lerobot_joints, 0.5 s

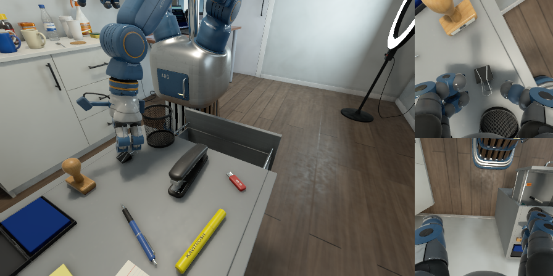R joints -19 17 4 105 -21 68 -58, 411 -91 568, 0 0 -100, 0 100 0, 115, tips 0 -72 116, 15 70 117, -15 70 117. L joints 3 61 -6 71 -22 32 73, 645 210 288, 27 -2 -96, -44 -89 -11, 42, tips 0 33 108, 15 -32 109, -15 -32 109. Torso joints 119. Camera 879 565 569, -72 -38 -58, -48 88 3
{"right_j1.pos": -19.0, "right_j2.pos": 16.7, "right_j3.pos": 3.6, "right_j4.pos": 105.0, "right_j5.pos": -21.1, "right_j6.pos": 67.7, "right_j7.pos": -57.6, "right_grip.pos": 100, "right_thumb_x.pos": 0.0, "right_thumb_y.pos": -71.6, "right_thumb_z.pos": 115.7, "right_index_x.pos": 15.3, "right_index_y.pos": 70.5, "right_index_z.pos": 117.4, "right_middle_x.pos": -15.3, "right_middle_y.pos": 70.5, "right_middle_z.pos": 117.4, "left_j1.pos": 2.5, "left_j2.pos": 61.2, "left_j3.pos": -6.3, "left_j4.pos": 71.3, "left_j5.pos": -22.1, "left_j6.pos": 32.0, "left_j7.pos": 72.8, "left_grip.pos": 37, "left_thumb_x.pos": 0.0, "left_thumb_y.pos": 33.2, "left_thumb_z.pos": 107.7, "left_index_x.pos": 15.2, "left_index_y.pos": -31.8, "left_index_z.pos": 109.2, "left_middle_x.pos": -14.9, "left_middle_y.pos": -31.7, "left_middle_z.pos": 109.5, "t1.pos": 118.5}

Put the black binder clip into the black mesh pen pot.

{"right_j1.pos": -19.0, "right_j2.pos": 16.7, "right_j3.pos": 3.6, "right_j4.pos": 105.1, "right_j5.pos": -21.1, "right_j6.pos": 67.7, "right_j7.pos": -57.6, "right_grip.pos": 100, "right_thumb_x.pos": 0.0, "right_thumb_y.pos": -71.6, "right_thumb_z.pos": 115.8, "right_index_x.pos": 15.3, "right_index_y.pos": 70.4, "right_index_z.pos": 117.4, "right_middle_x.pos": -15.3, "right_middle_y.pos": 70.4, "right_middle_z.pos": 117.4, "left_j1.pos": 3.5, "left_j2.pos": 64.3, "left_j3.pos": -6.1, "left_j4.pos": 68.5, "left_j5.pos": -21.6, "left_j6.pos": 31.2, "left_j7.pos": 72.6, "left_grip.pos": 37, "left_thumb_x.pos": 0.0, "left_thumb_y.pos": 33.6, "left_thumb_z.pos": 108.4, "left_index_x.pos": 15.2, "left_index_y.pos": -32.0, "left_index_z.pos": 108.9, "left_middle_x.pos": -14.9, "left_middle_y.pos": -31.4, "left_middle_z.pos": 109.4, "t1.pos": 118.5}
